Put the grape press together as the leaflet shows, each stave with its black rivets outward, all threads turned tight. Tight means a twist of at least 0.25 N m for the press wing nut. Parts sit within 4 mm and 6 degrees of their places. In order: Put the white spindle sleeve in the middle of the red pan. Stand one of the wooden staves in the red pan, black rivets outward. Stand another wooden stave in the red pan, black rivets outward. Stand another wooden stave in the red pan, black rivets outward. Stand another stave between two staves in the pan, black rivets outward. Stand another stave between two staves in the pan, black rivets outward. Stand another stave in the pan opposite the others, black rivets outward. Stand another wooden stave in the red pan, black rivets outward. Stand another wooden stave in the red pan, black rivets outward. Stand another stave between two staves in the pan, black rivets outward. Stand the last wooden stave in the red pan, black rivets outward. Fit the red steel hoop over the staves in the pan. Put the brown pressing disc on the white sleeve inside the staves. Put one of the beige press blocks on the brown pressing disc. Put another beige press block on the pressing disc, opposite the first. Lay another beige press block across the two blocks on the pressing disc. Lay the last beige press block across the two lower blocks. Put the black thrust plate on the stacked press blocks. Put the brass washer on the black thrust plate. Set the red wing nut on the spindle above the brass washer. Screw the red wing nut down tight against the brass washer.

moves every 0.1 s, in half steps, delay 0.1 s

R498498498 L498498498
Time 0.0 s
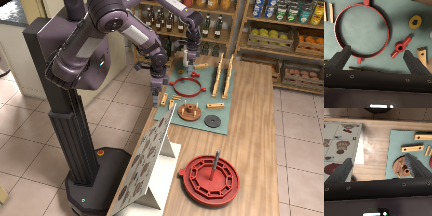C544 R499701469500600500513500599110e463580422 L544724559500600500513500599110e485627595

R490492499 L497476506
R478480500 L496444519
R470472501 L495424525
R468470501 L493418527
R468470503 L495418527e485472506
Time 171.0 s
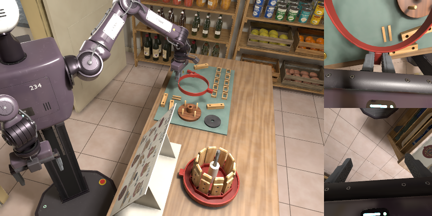C544 R406695365500600500588500547110e340582359 L527723530499600500445500417014e465612509

L526444409498530498500
L526448407498530498500
L528450404498532498500
L528452404498532498500
L528454402498530498500e516488478
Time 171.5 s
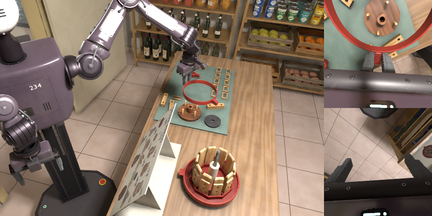C544 R406695365500600500588500547110e340582359 L535709503499600501422500437014e467602501

L526456403498530498500e520492478
L526458403496530498500
L528462400496530498500
L527464399498530498500
L527466399498530498500
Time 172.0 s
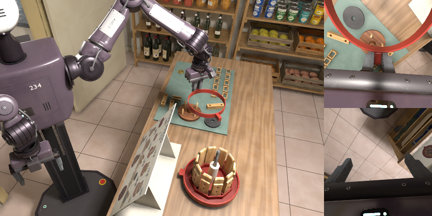C544 R405695365500600500588500547110e340582359 L544699476500600500407500462014e473598493

L529468398496532498500
L527470399496532498500
L527472399498530498500
L529476398498530500500
L529482396496530500500
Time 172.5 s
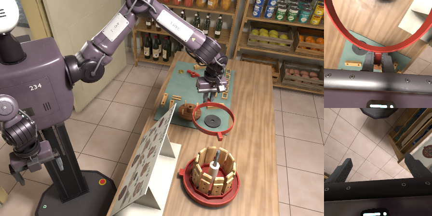C544 R405695365500600500588500547110e340582359 L553691444499600501400499495014e485596473

L527486397496530498500
L526492401498530498500
L524500407498528498500
L519512430496522498500
L511520455496516500500
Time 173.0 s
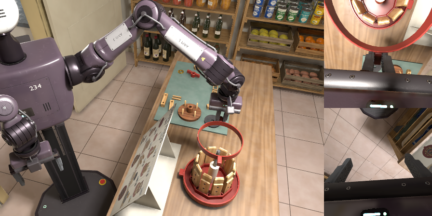C544 R405695365500600500588500547110e340582359 L561691420500600501402499520014e491598455

L504512479496510500500
hold
hold
hold
hold
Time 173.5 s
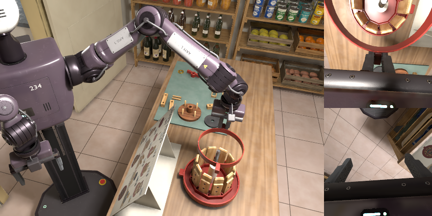C544 R405695365500600500588500547110e340582359 L562694415499600500403500526014e493600451

hold
L496522500
L494548501
L494562501
L496564500
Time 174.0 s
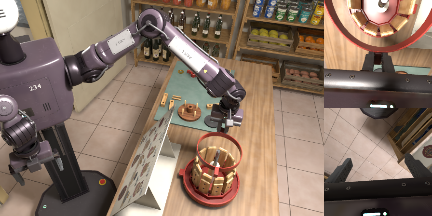C544 R405695365500600500588500547110e340582359 L562701415500600500403500526014e494603451

L496552500
L496536500
L494520499
L494514501
L496514500
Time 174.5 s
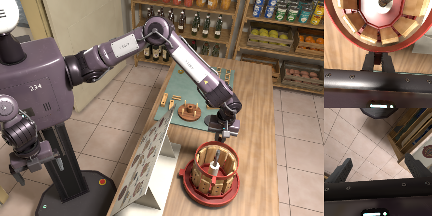C544 R406695365500600500588500547110e340582359 L562714415500600500403500526014e498609450

L498516500
L496520500
L496522500
L496518500
L496512500
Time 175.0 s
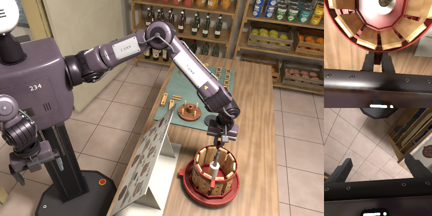C544 R406695365500600500588500547110e340582359 L562721415499600500403499526014e500612450

L496504500
hold
L496500502498498500500
hold
L496500502498500500500
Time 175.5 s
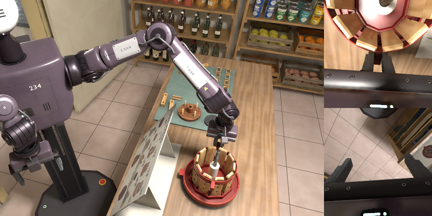C544 R405695365500600500588500547110e340582359 L562722415500600499403500525014e501613450

L496502502500500500515
hold
L496502500500500500500
hold
hold
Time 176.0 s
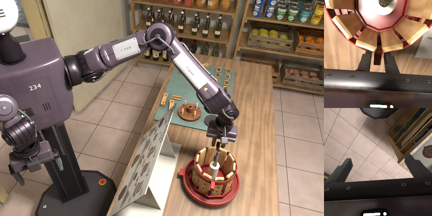C544 R405695365500600500588500547110e340582359 L562722415500600500403500525029e501613449

L496500502
L496496502
L496478504
L499456506
L497442506e491482507
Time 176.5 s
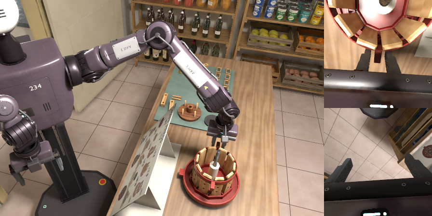C544 R406695365500600500588500547110e340582359 L562719415500600499403500525029e500613450

L495442511500496500500
L491450529500484500500
L485462550500470500522
L481478564500464500500
L479490571502462500500
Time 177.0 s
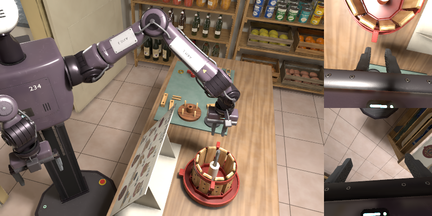C544 R405695365500600500588500547110e340582359 L560707423500600499400500510029e496606458

L480498573502462500500
L479502571500464500500
L477504569500464500500
L477506571500462502500
L475508571500462502500
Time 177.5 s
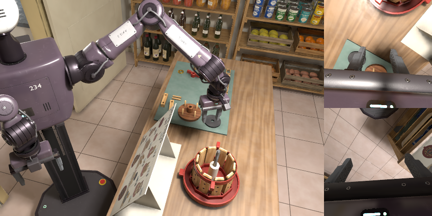C544 R405695365500600500588500547110e340582359 L555707443500600499404500474051e492606475

L477510571502464500500
L479510571502464500500
L477512569500462500500
L477512569500462500500
L479514569500464500500
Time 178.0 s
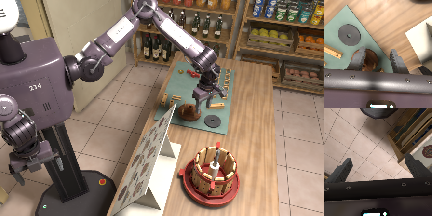C544 R405695365500600500588500547110e340582359 L549711462500600499419500441051e486607487

L479516569500464500500
L479516569500464500500
L479518569502464500500
L479520567502462500500
L481526564500462500500
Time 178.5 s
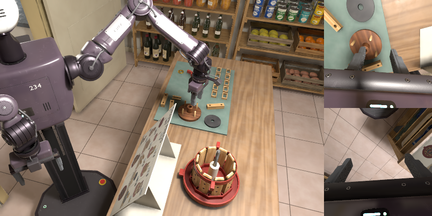C544 R405695365500600500588500547110e340582359 L544716481500600500445500416051e480607495

L483530562500464500500
L485534550500468500500
L488536536500472500500
L492522517500484500500
hold
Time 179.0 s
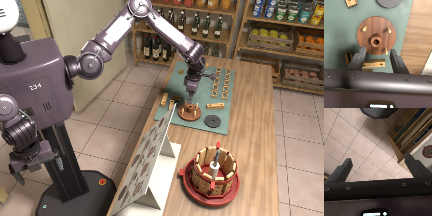C544 R405695365500600500588500547110e340582359 L541726495499600499473499404051e478611500

L496498500
hold
L498500502
L498518502
L498538502502500498500
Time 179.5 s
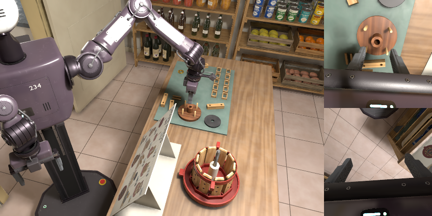C544 R405695365500600500588500547110e340582359 L541726495500600500473499404051e478612501

L500550502
L500554502500498500500
L498554502
L498548500
L498538500
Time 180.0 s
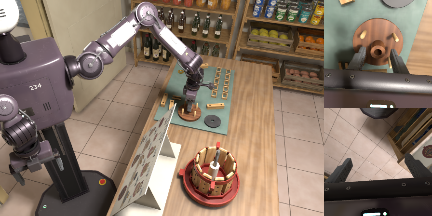C544 R406695365500600500588500547110e340582359 L541741495499600500474500403051e483619500

L496530500
hold
L496502500
hold
L496498502500500500460
L498498502500500500460
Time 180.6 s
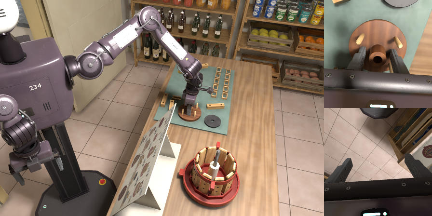C544 R405695365500600500588500547110e340582359 L541747495500600500474500403051e486623499

L498500500500500498460
hold
L498498500500500500460
L498496502500500500468
Le500508504
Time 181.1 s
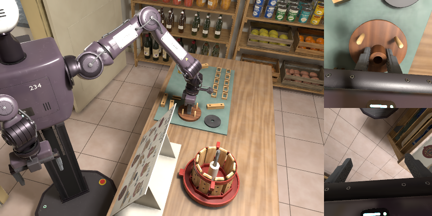C544 R405695365500600500588500547110e340582359 L541747495500600500474500403032e486623499

hold
hold
L496498500
hold
hold
hold
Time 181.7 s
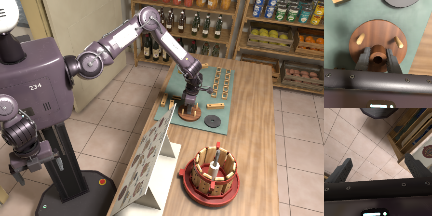C544 R405695365500600500588500547110e340582359 L541747495500600500474500403032e486624500

L498474500
L498450500
L497434492
L498426480
L504420459
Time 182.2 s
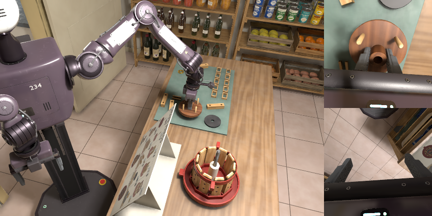C544 R405695365500600500588500547110e340582359 L541736494501600500474500403032e482618501

L508420439
L508426423
L509432415
L510438410e516502484
L510444408
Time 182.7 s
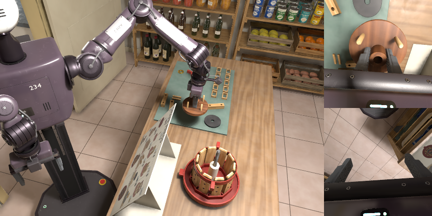C544 R406695365500600500588500547110e340582359 L544716474501600500474501403032e480611498

L510446408
L510450406
L512452404e535496452
L512454402e531480436
L509456400e529476429
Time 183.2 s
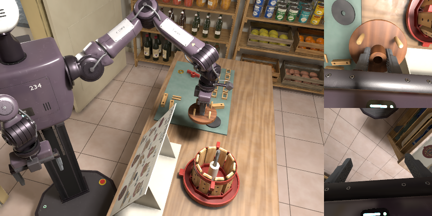C544 R406695365500600500588500547110e340582359 L548702448500600501475501403032e487611490

L511456400e526480425
L511458400e519472415
L511462400e514472408
L511464398
L511466396
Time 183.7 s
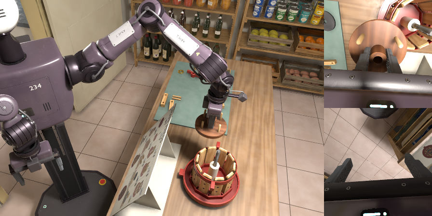C544 R405695365500600500588500547110e340582359 L552692420500600501475501403032e493604468

L511472400
L510482408
L506500429
L501512454
L500508480
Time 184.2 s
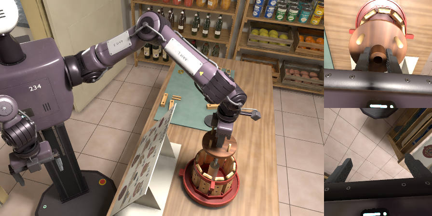C544 R405696364500600500588500547110e340582359 L556689395500600501474501403032e494603444

L498500496
hold
hold
hold
hold
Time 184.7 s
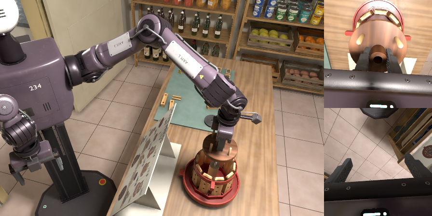C544 R405695365500600500588500547110e340582360 L556689394500600500474500403032e495604441

L496506500
L496514500
L496516502
L496512502
L496510502
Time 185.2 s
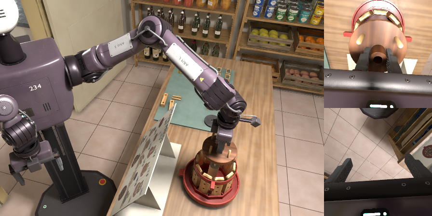C544 R406695365500600500588500547110e340582359 L556693393500600500474500403032e496605441

L496510500
hold
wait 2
L496496502
hold
hold
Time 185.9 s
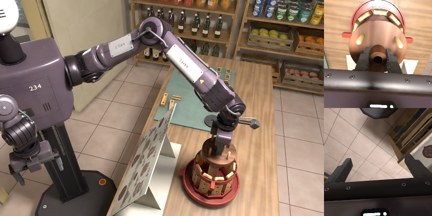C544 R405695365500600500588500547110e340582359 L556695393500600500474500403032e496606442

L496496502
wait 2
L496516502
L496538500
L496554500
L496560502e520536498
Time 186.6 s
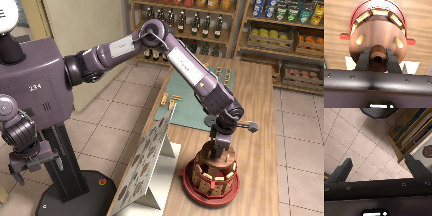C544 R405695365500600500588500547110e340582359 L556701393500600500474500403032e497608442

L496554502
L496544502
L494528501
L494518503
L496512502
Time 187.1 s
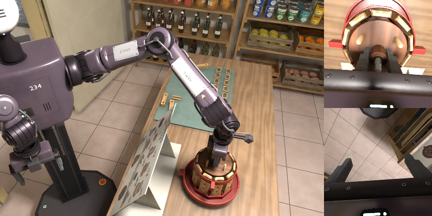C544 R406695365500600500588500547110e340582359 L556714393500600500474500403032e501615442

L498510500
L498504500
hold
hold
L496502502500500500514
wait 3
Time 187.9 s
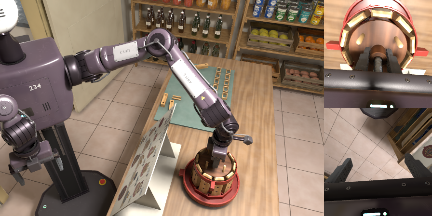C544 R405695365500600500588500547110e340582359 L556716393501600500474500403032e502616442

hold
hold
L496484502
L496464502
L496448500
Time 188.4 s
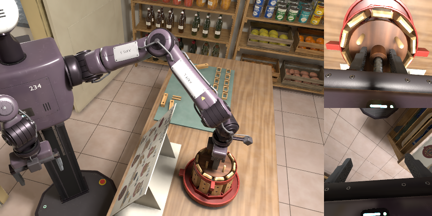C544 R406695365500600500588500547110e340582359 L556715394500600500474500403046e501616442

L496442500
L501438508
L512432519500498500500
L525436542
L534450571
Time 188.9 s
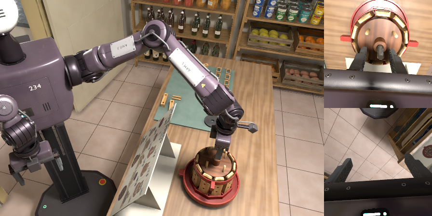C544 R405695365500600500588500547110e340582359 L557699395501600500475500403046e498609443

L532470591500500500540
L521486602500500500540
L508498608502498500540
L496508609502498500540
L485514606500500500538
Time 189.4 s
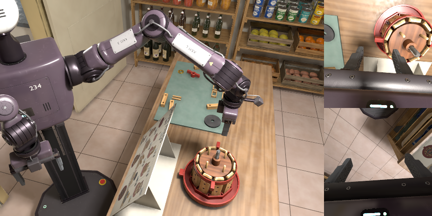C544 R406695365500600500588500547110e340582359 L565693420500600500476500403067e497606456

L477518603
L471520602
L464524598502498500500
L458526595
L454526593
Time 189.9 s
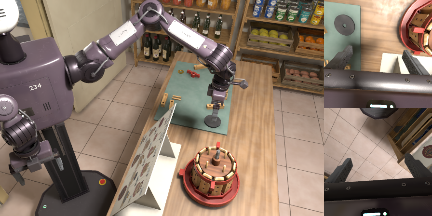C544 R405695365500600500588500547110e340582359 L559699448500600500476500403105e491608480

L450526594
L446528592
L443530589
L441530587500498500500
L439530585
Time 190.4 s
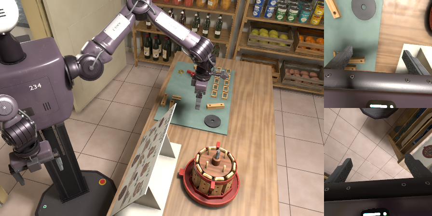C544 R405695365500600500588500547110e340582359 L545707473500600500476500403105e478606495

L439530583
L436532581
L434532579e457500527
L432534578e459502527
L429536574500498500500e462502522
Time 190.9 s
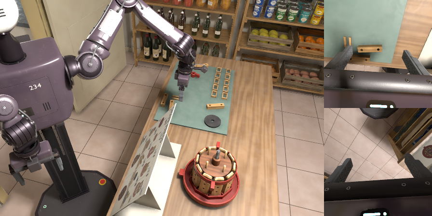C544 R405695365500600500588500547110e340582359 L528716496500600500477500403105e464604504

L431536572e466502518
L435538567e471506515
L444538556e481510514
L458536537e491514513
L474524523
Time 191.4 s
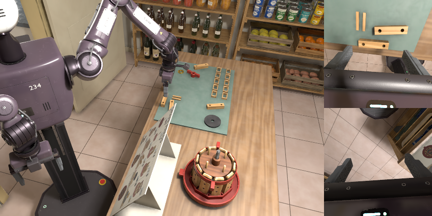C544 R405695365500600500588500547110e340582359 L511728515500600500478500402105e455605509

L487510509
hold
hold
hold
hold
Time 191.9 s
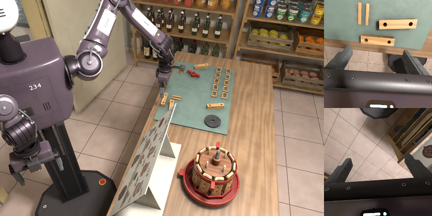C544 R405695365500600500588500547110e340582359 L507731518500600500478500402105e454606511

hold
L500500500
hold
hold
hold
L498514502
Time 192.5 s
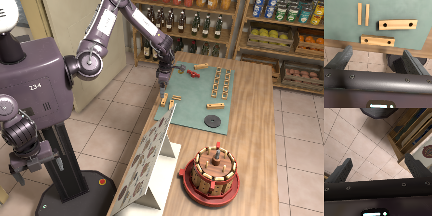C544 R405695365500600500588500547110e340582359 L508731518500600500478500402105e455606511

L498532502
L498544502
L498546502
L498544500
L498540498
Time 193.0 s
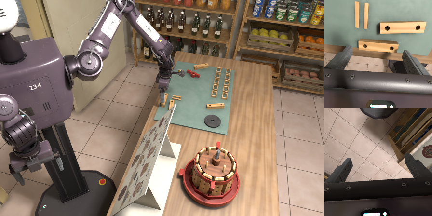C544 R406695365500600500588500547110e340582359 L508741518500600500478500402105e459612512

L498532500
L496524502
L496512500
hold
hold
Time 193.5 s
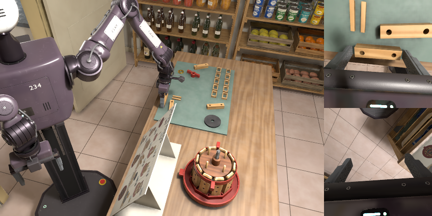C544 R405695365500600500588500547110e340582359 L508748518500600500478500402105e463617513

L498498500500500500460
L498498500500500500460
L498500500500500500460
hold
L496498502500500500460
L496498502500500500490
L498498500500500500490
